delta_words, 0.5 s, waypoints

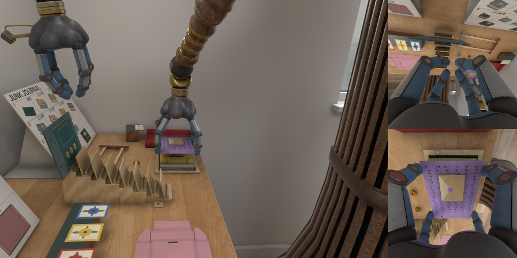R -43 359 934, -2 100 -2, 79 0 -62, 172, tips 0 -97 179, 93 0 179, 2 94 179, -93 -1 179. L -307 134 697, 14 98 11, -86 7 51, 24, tips 0 22 179, 23 0 179, 0 -22 179, -23 0 178. Base. Camera 434, 2 30 95, 100 -6 0

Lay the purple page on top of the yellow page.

R down 13 cw 1 tipright 1 close 15t500504500i494495501m494493501r508506501 L left 30 down 10 near 37 tipnear 6 cw 7 tipleft 9 open 1t500499500i499500500m500500500r500500500 B500500500
